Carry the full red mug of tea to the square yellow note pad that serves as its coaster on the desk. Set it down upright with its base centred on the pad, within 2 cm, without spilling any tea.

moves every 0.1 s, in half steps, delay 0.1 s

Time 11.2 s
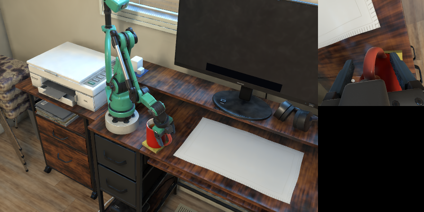C536 R518703471523594526437534430061

hold
R500494500
R502484498
R505464497
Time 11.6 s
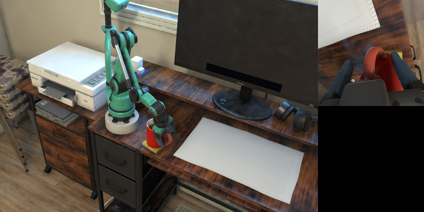C536 R518702471523594526437534430065

R507446495
R509434493
R509430491
R509428491
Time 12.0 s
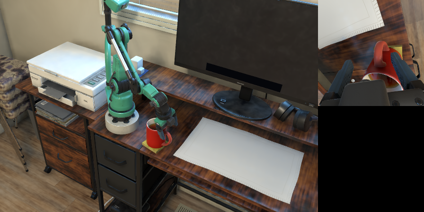C536 R520691470523594526437534430065

R509432493
R507448495
R505466497
R502482498
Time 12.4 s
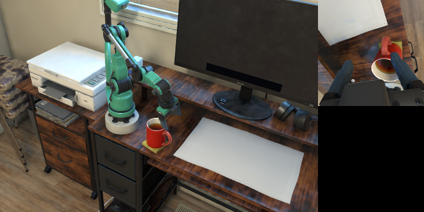C536 R521678469523594526437534430065

R500492498
R500498500
R500500500
hold
